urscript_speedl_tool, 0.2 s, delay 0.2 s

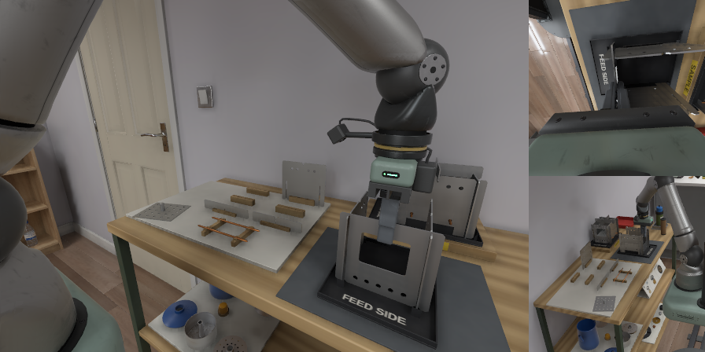R 181 190 320, 0 100 0, 56 0 83, 2. Base. Camera 304, -1 29 96, 100 2 0

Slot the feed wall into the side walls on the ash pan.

speedl(in_tool([0.000, 0.000, 0.003, 0.00, 0.00, 0.00]), a=5)
rq_move(216)
set_base([0.000, 0.000, 0.00])
